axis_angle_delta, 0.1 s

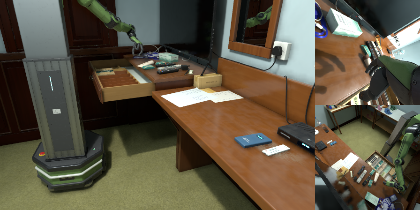R 356 -575 880, -24 21 -95, -66 -75 0, 56, tips 15 11 125, 24 82 125, 6 83 125, -10 40 66. Base. Camera -1567 -406 1226, 90 -16 -39, -18 -98 0

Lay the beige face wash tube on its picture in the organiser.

position: 0.0 0.0 0.0; rotation: 0.52 -0.66 0.54 0.1; gripper: 5.7; thumb: 0.0 -0.1 0.0; index: 0.0 0.1 0.0; middle: 0.0 0.0 0.1; ring: 0.0 0.0 0.0
base: 0.6 0.0 -1.7
